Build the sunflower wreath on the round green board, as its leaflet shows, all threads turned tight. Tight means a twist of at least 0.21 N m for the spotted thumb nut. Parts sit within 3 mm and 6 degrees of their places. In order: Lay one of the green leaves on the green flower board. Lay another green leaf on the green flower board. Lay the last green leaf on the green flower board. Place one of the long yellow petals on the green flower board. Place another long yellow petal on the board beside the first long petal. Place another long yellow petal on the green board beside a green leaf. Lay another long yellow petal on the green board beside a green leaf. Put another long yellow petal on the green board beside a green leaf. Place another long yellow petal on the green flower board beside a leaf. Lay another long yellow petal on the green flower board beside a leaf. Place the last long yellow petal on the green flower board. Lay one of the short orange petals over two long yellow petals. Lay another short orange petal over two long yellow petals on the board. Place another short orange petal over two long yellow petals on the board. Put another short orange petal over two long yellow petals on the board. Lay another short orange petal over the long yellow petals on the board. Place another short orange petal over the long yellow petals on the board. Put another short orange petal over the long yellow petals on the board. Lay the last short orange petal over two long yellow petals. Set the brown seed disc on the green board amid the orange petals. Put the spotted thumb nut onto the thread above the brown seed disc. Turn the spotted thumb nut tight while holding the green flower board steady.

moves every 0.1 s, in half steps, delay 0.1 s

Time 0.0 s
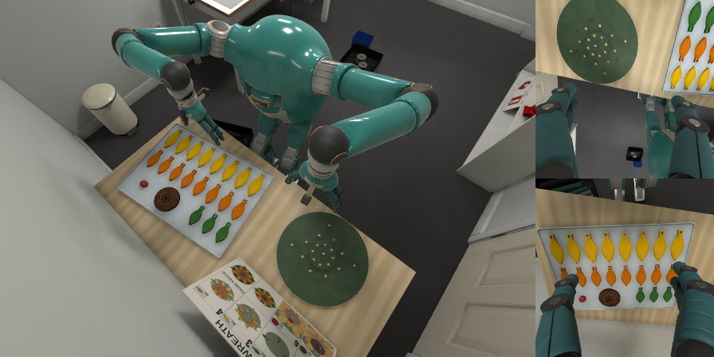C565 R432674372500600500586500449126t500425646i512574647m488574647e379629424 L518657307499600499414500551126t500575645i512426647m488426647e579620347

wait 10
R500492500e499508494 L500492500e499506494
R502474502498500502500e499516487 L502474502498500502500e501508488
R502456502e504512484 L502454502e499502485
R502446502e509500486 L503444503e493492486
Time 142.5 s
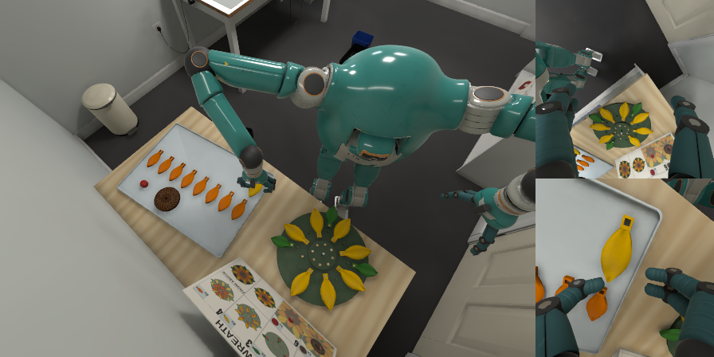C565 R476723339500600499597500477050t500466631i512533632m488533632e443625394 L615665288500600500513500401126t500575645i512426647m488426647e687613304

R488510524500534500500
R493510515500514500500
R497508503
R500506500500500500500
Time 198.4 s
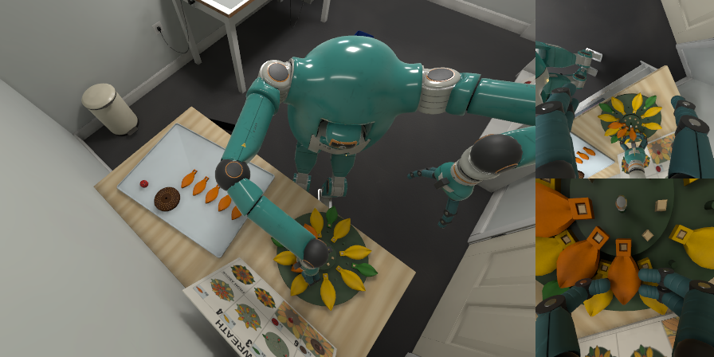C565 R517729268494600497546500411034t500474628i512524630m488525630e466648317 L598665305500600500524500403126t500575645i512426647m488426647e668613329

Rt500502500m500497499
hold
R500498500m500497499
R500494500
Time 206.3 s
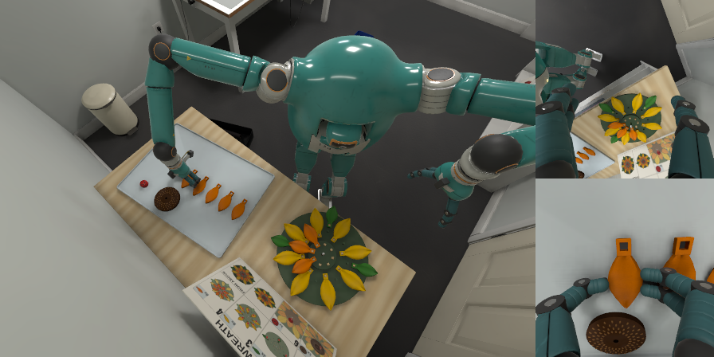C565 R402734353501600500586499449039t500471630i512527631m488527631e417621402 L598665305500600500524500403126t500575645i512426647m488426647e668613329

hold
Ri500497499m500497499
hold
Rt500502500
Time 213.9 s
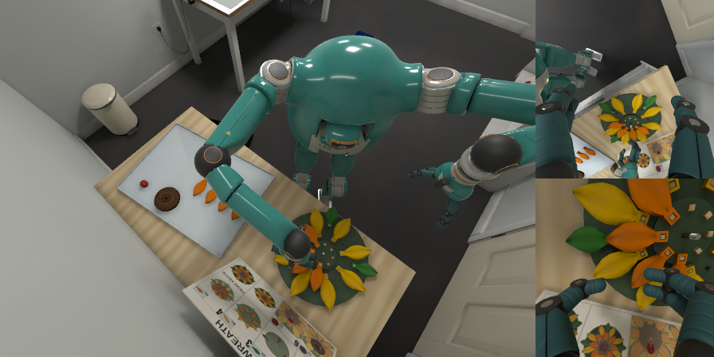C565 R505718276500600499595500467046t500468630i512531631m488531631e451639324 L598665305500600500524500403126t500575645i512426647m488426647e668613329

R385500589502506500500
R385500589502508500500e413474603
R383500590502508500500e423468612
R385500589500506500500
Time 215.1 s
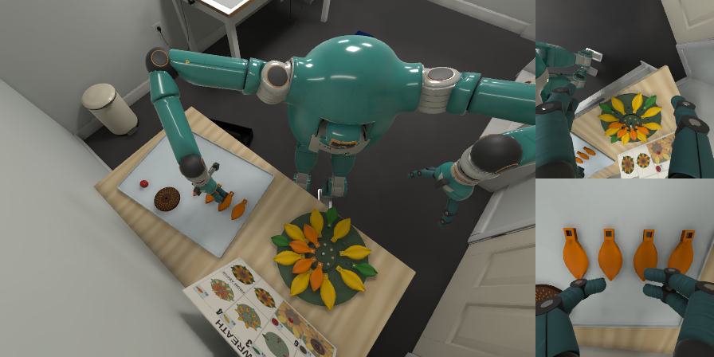C565 R431720332501600500588499453046t500468630i512531631m488531631e416623395 L598665305500600500524500403126t500575645i512426647m488426647e668613329

R437522549
R457518533
R480514516502500500500
R493510503
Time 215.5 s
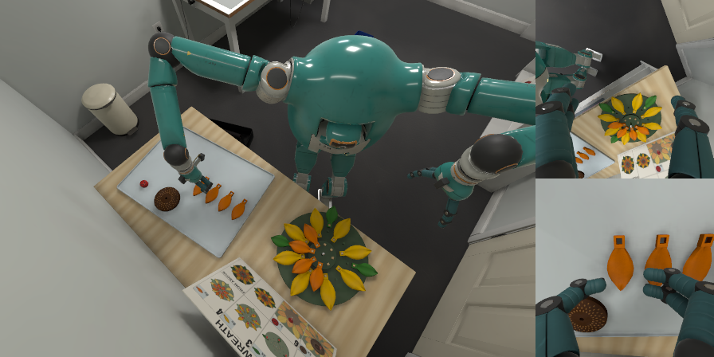C565 R417725344500600500587500451046t500468630i512531631m488531631e417620403 L598665305500600500524500403126t500575645i512426647m488426647e668613329

hold
hold
hold
hold
hold
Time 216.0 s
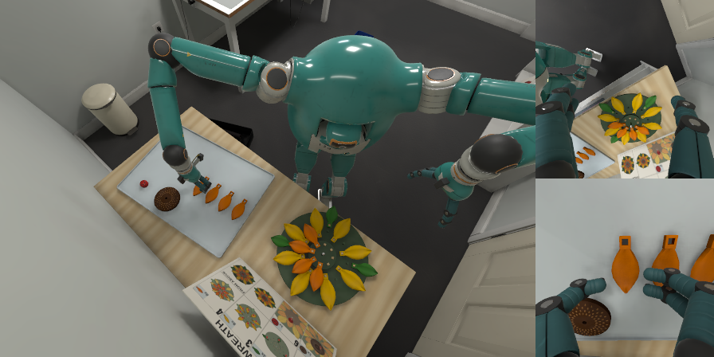C565 R416726344500600500587500451046t500468630i512531631m488531631e417620402 L598665305500600500524500403126t500575645i512426647m488426647e668613329

R502512500500504500500
R503524503500506500500
R502528502500506500500
R500526500
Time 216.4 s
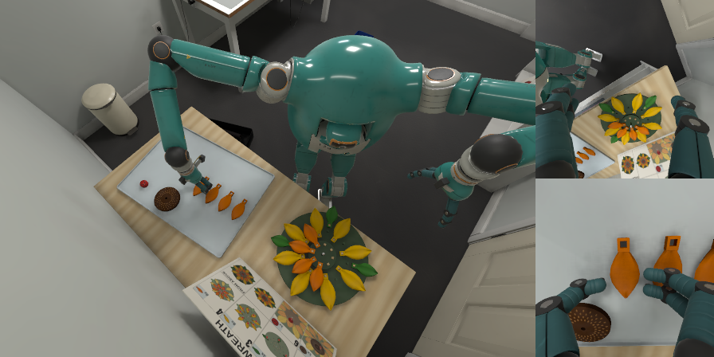C565 R416729344500600500586500449046t500468630i512531631m488531631e417621401 L598665305500600500524500403126t500575645i512426647m488426647e668613329

R500526500
R500524500
R500514500
hold
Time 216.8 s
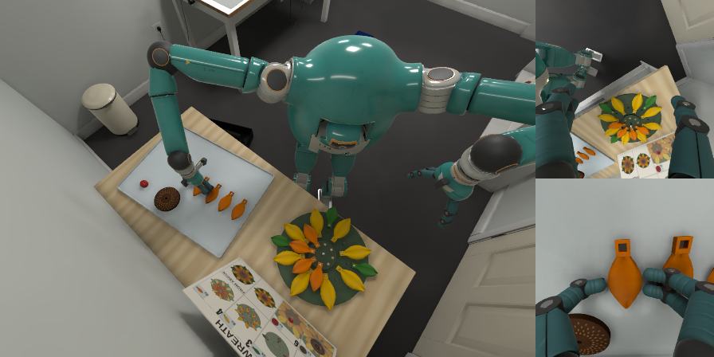C565 R416734344500600500585500448045t500468630i512530631m488530630e416623398 L598665305500600500524500403126t500575645i512426647m488426647e668613329

hold
Ri500501500
Rt500503500i500495500m500495500
hold
Rt500506500i500495500
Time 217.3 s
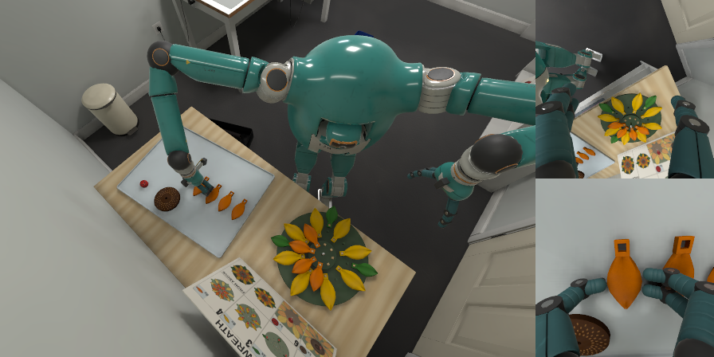C565 R416734344501600500585499448042t500469630i512529631m488528630e416623398 L598665305500600500524500403126t500575645i512426647m488426647e668613329

Rt500501500i500495500m500500501
Ri500495500
Rt500501499i500499500m500499500
Rt500504498i500499499m500497499
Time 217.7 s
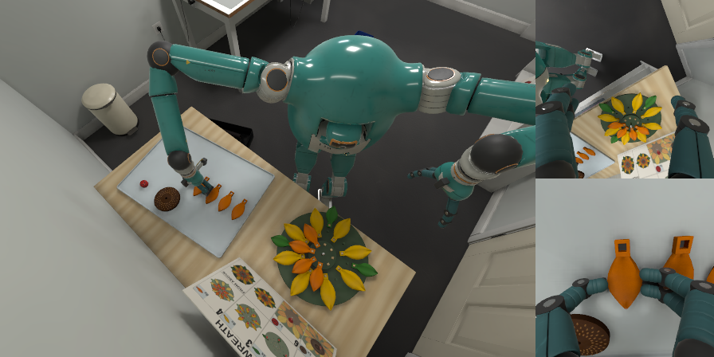C565 R416734344501600500585499448039t500470630i512526631m488527631e416623398 L598665305500600500524500403126t500575645i512426647m488426647e668613329

hold
Rt500504499i500497499m500496499
hold
hold
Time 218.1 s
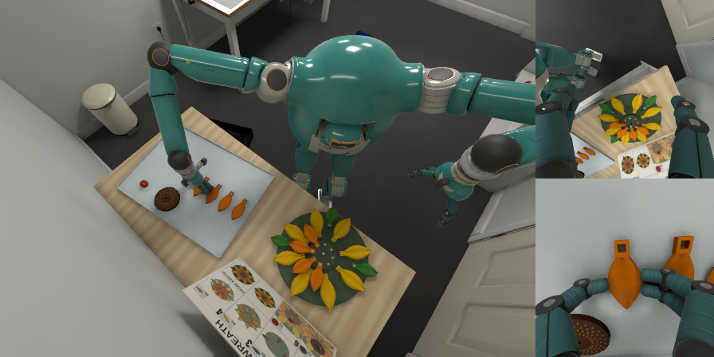C565 R416734344500600500585500448037t500472629i512526630m488527631e416623398 L598665305500600500524500403126t500575645i512426647m488426647e668613329

hold
R500490500
R500476500
R510456492
R525444481500498500500e505492522
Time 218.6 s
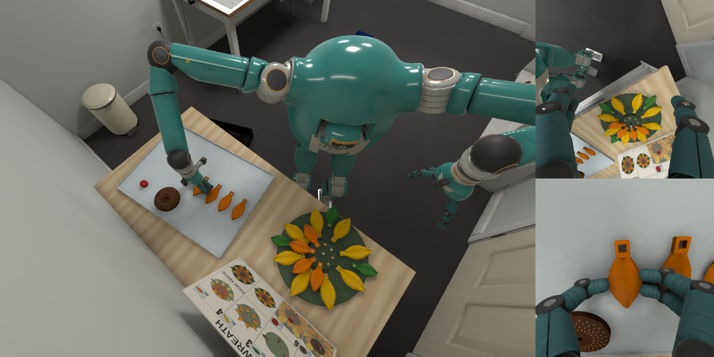C565 R416732344500600500585500448036t500472629i512525630m488526630e416622399 L598665305500600500524500403126t500575645i512426647m488426647e668613329

R554446463500492500500
R579454442500484500500
R599472428500476500500
R611488419500472498500
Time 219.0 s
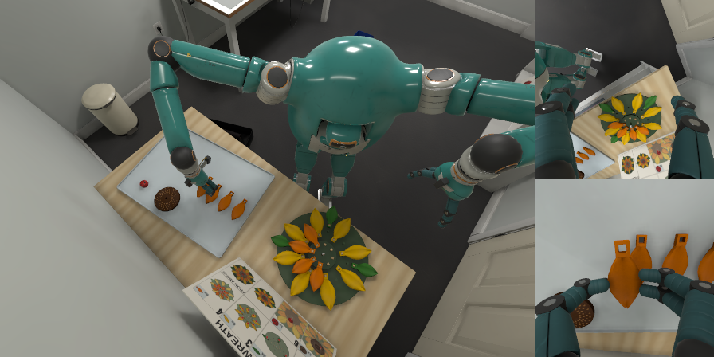C565 R427720337500600500588500453036t500472629i512525630m488526630e416621399 L598665305500600500524500403126t500575645i512426647m488426647e668614329

R613498417500472498500
R616500416500472500500e511528379
R616502414500472500500
R616500414500472500500
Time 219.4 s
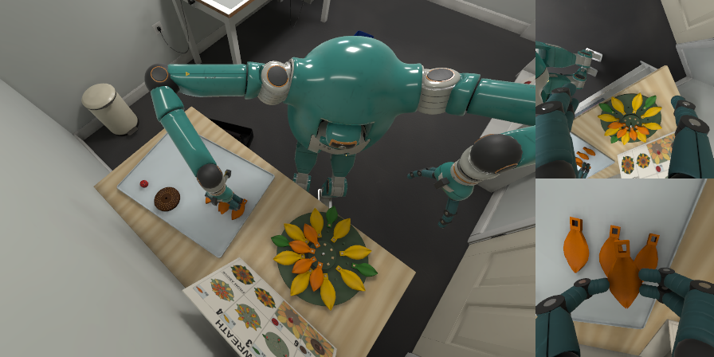C565 R451719319500600500596500472036t500472629i512525630m488526630e416628377 L598665305500600500524500403126t500575645i512426647m488426647e668613329

R618504416500470498500
R616500416498470500500
R615500418500472500500e572520383
R615500418500472500500
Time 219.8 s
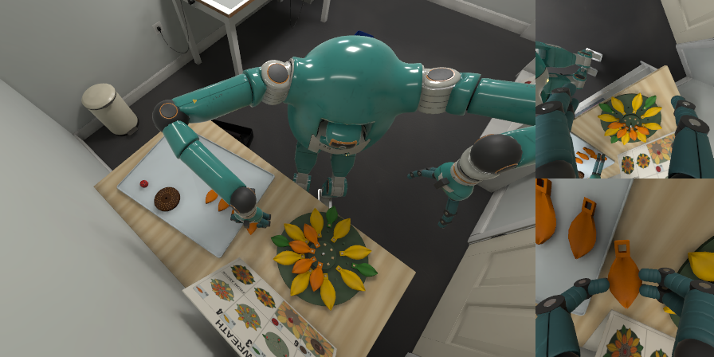C565 R476719301500600500600500494036t500472629i512525630m488526630e425634351 L598665305500600500524500403126t500575645i512426647m488426647e668613329

R616500416498472500500
R616500416498472500500
R615500418500470500500
R618502416498470498500
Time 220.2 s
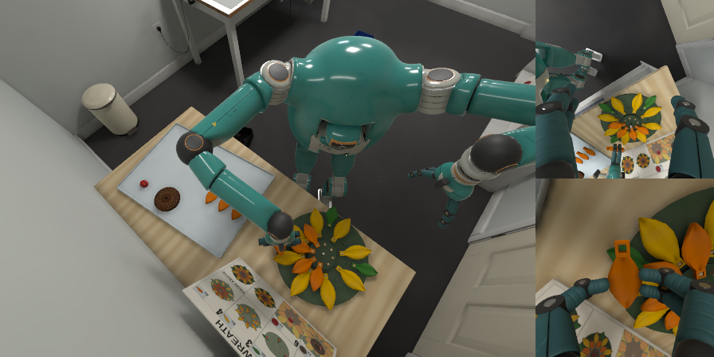C565 R500719283499600500599500514036t500472629i512525630m488526630e444639329 L598665305500600500524500403126t500575645i512426647m488426647e668614329

R613508417498472498500
R611516421498472500500
R603520427498474500500
R587522436498480500500
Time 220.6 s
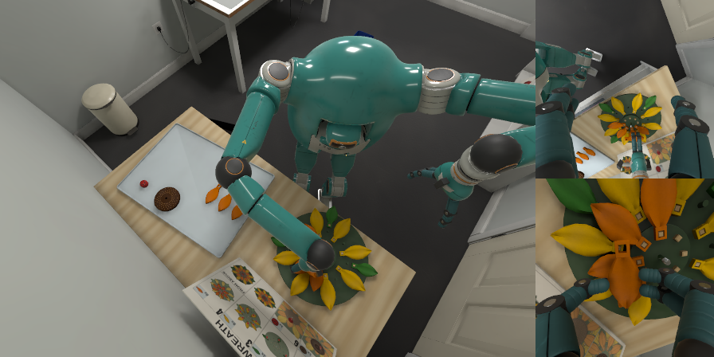C565 R525720266500600501594499535036t500472629i512525630m488526630e471645315 L598665305500600500524500403126t500575645i512426647m488426647e668614329

R562522453498488500500
R540518470
R518514484
R506510493
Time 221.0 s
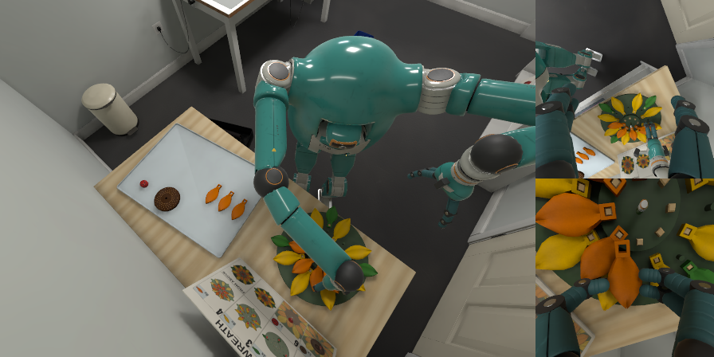C565 R540725256500600501590499544036t500472629i512525630m488526630e493651312 L598665305500600500524500403126t500575645i512426647m488426647e668614328

R498506498
Rm500496499
hold
hold
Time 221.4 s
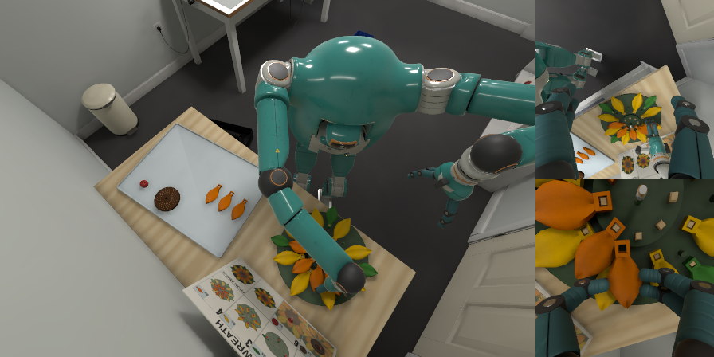C565 R540726255500600500590499544036t500472629i512525630m488526630e494652312 L598665305500600500524500403126t500575645i512426647m488426647e668614329

hold
R500500500500500502500
R502500502
R509500512496500499500
R515500522495498497500
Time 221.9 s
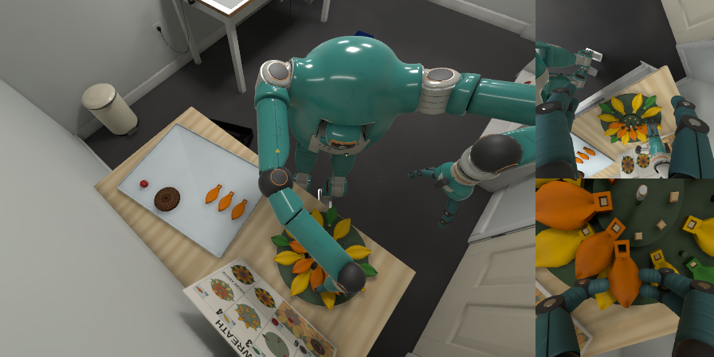C565 R540726255500600500590500544036t500472630i512525630m488525630e494652312 L598665305500600500524500403126t500575645i512426647m488426647e668614329

R515502522495498497500
R512504517495498497500
R508508508
R502510500
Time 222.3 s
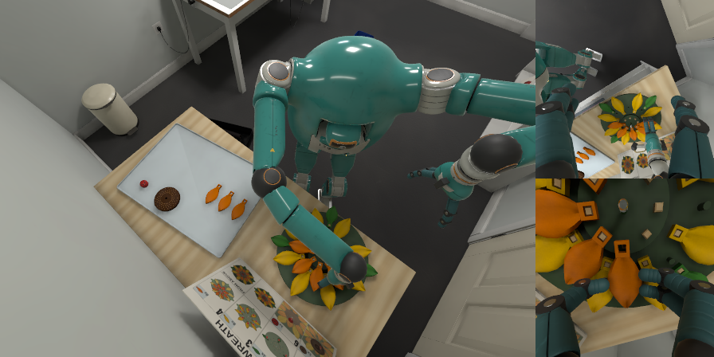C565 R544726259502600496589500545036t500472630i512525630m488525630e489651312 L598665305500600500524500403126t500575645i512426647m488426647e668614329

R500508500
R502506502
R500506502
R498506500
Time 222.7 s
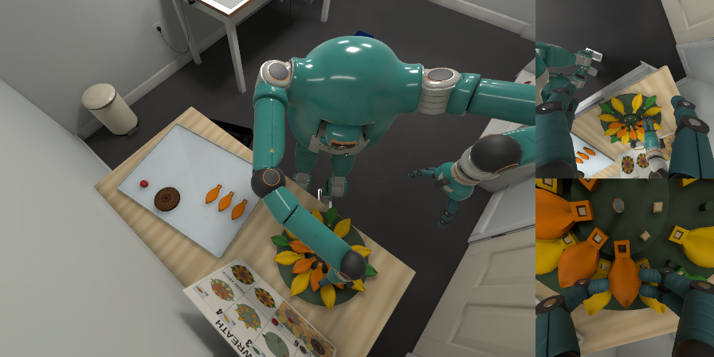C565 R544728260502600495589500545036t500472630i512525630m488525631e489652312 L598665305500600500524500403126t500575645i512426647m488426647e668614329

hold
R500504500
hold
hold
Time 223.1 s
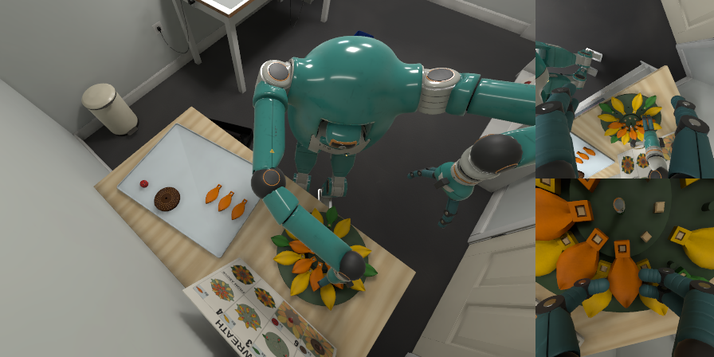C565 R544729260502600495589500545036t500472630i512525630m488525631e489652312 L598665305500600500524500403126t500575645i512426647m488426647e668614329

hold
Rt500502500i500499500m500497499
Rt500501500m500499500
Rt500499500i500501500m500501500
Rt500498500i500502500m500502500
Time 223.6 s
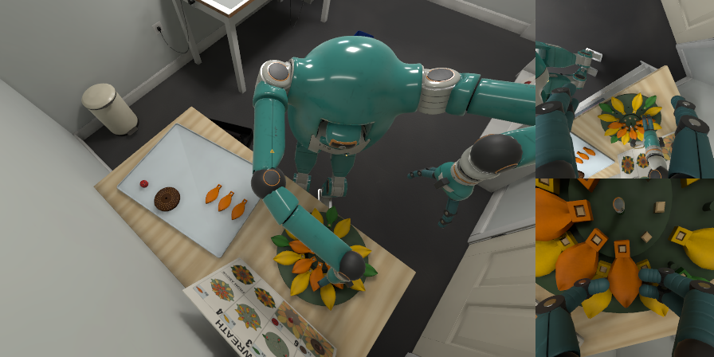C565 R544729260502600495589500545036t500472630i512525630m488525631e489652312 L598665305500600500524500403126t500575645i512426647m488426647e668614329

Rt500497500i500503500m500503500
Ri500503500m500503500
Rt500499500i500503500
hold
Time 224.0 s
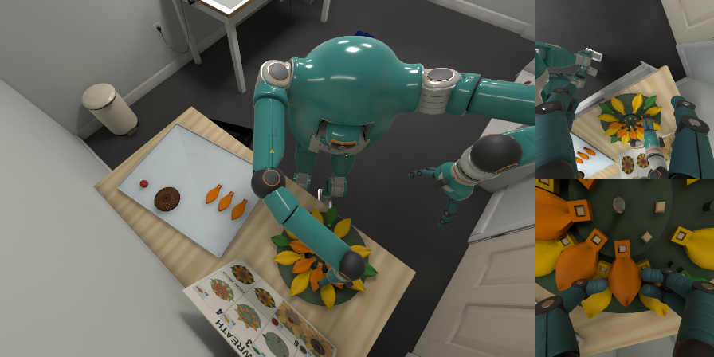C565 R544729260502600495589500546042t500469630i512528630m488529631e489652312 L598665305500600500524500403126t500575645i512426647m488426647e668614329

hold
hold
R502486498505500503500t500499500i500502500m500502500
R500472500509500504500
R488458508507500504500
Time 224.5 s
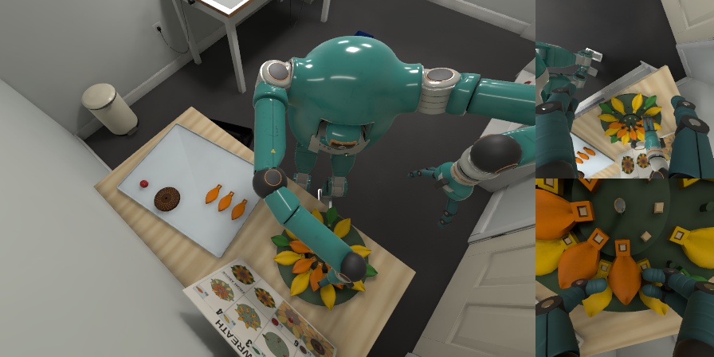C565 R544727259501600498589500545044t500469630i512530630m488530631e490652312 L597665305500600500524500403126t500575645i512426647m488426647e668614329

R469456520503502503500
R440462538500512500500e416458507
R415474557500522500500
R394486570500528500500
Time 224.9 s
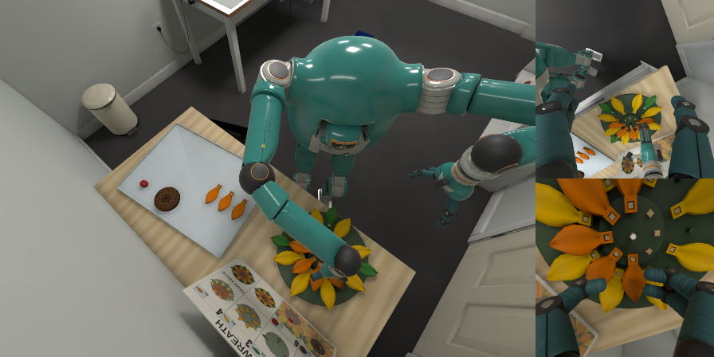C565 R535719265500600499591501540045t500468630i512531630m488531631e482645313 L598665305500600500524500403126t500575645i512426647m488426647e668613329

R386498578502530500500
R383500580502530500500
R383500580502530498500
R383500580502532498500
